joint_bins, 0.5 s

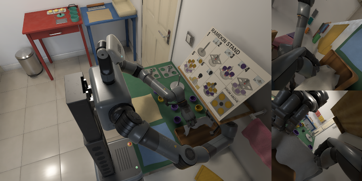R joints 49 50 -60 57 -39 59 67, 645 -154 133, 26 35 -90, -5 94 35, 0, tips 17 47 120, 24 58 125, 6 57 124, -13 52 121. L joints 41 24 -61 105 47 -45 -15, 491 -162 124, 25 -24 -94, -4 97 -26, 0, tips 16 -46 120, 24 -57 125, 6 -57 124, -13 -52 121. Torso joints 721. Base. Camera 5 -607 1148, 18 62 -77, 95 -30 -1

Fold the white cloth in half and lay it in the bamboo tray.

127 127 127 119 129 133 122 0 128 128 128 128 128 128 128 128 128 128 128 128 137 115 122 114 123 118 134 0 128 128 128 128 128 128 128 128 128 128 128 128 128 128 128 128
